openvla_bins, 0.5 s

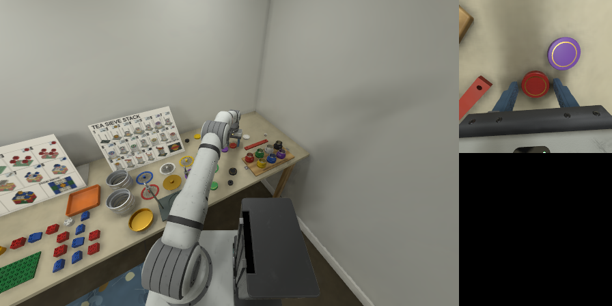R 25 -61 1062, -1 70 71, -98 -15 14, 62. Base. Head -90 46. Camera 738, 0 -70 -72

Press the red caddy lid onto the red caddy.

128 129 130 128 129 127 88 128 128 128 128 128
